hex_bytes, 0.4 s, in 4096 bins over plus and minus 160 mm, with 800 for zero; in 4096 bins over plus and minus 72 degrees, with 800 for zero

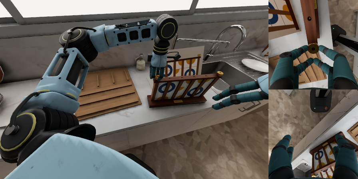R 305 228 118, 0 100 0, -85 0 52, 112, tips 19 -66 131, 19 66 131, -19 66 131, -19 -66 131. L 108 316 368, 0 100 0, -3 0 -100, 23, tips 19 20 131, 19 -19 130, -19 -6 126, -19 7 126. Base. Head 32 49. Camera 1481, 0 75 66, 100 0 0

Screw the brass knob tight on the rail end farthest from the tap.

8008008008008008000008008008008008008008008008008008008008547447F97F27FDD81EC7800800800800800800800800800800800800800800800800800
